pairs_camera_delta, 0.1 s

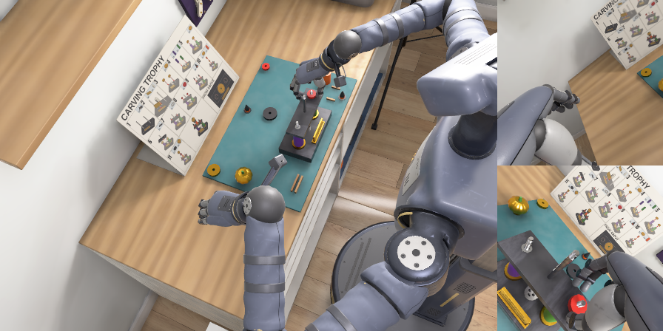R 181 -213 1390, 13 47 87, -99 -1 16, 34, tips 11 20 125, 24 69 125, 7 69 125, -10 40 66, -22 40 59. L -33 113 1025, 14 45 88, 90 32 -30, 96, tips 15 12 123, 21 -106 124, 4 -106 125, -13 -107 122, -28 -104 102. Base. Camera 2114, -13 -45 -88

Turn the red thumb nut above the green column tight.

R: position x=+17 y=+9 z=-8 rotation rx=+0.0 ry=-0.2 rz=+0.1 grip=-5 thumb thumb_x=+4 thumb_y=+5 thumb_z=+0 index index_x=+0 index_y=-1 index_z=+0 middle middle_x=+0 middle_y=+0 middle_z=+0 ring ring_x=+0 ring_y=+0 ring_z=+0 little little_x=+0 little_y=+0 little_z=+0 | L: position x=+0 y=+1 z=-1 rotation rx=+0.1 ry=+0.0 rz=+0.0
